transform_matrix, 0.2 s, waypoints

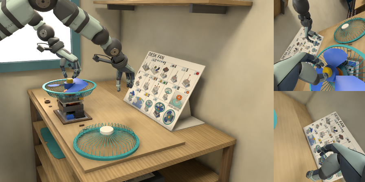R 620 -241 162, -1 0 -100, 91 41 -1, 59, tips 12 3 104, 20 75 105, 5 75 105, -8 34 55. L 441 -78 191, -1 0 -100, -86 50 0, 22, tips 13 -22 104, 20 -55 105, 5 -59 106, -8 -34 56. Base. Camera 119 -1154 469, 50 81 -30, 86 -52 4
right matrix: -0.412 0.911 -0.006 0.620 0.911 0.412 -0.003 -0.241 0.000 -0.007 -1.000 0.162; gripper: 0.059; thumb: 0.012 0.003 0.104; index: 0.020 0.075 0.105; middle: 0.005 0.075 0.105; ring: -0.008 0.034 0.055
left matrix: -0.505 -0.863 -0.005 0.441 -0.863 0.505 -0.001 -0.078 0.004 0.004 -1.000 0.191; gripper: 0.022; thumb: 0.013 -0.022 0.104; index: 0.020 -0.055 0.105; middle: 0.005 -0.059 0.106; ring: -0.008 -0.034 0.056
base: 0.000 0.000 0.000

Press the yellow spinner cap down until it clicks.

right matrix: -0.414 0.910 -0.002 0.618 0.910 0.414 -0.003 -0.241 -0.002 -0.003 -1.000 0.163; thumb: 0.013 0.003 0.104
left matrix: -0.504 -0.864 0.000 0.439 -0.864 0.504 -0.003 -0.078 0.003 -0.002 -1.000 0.199; middle: 0.005 -0.056 0.105
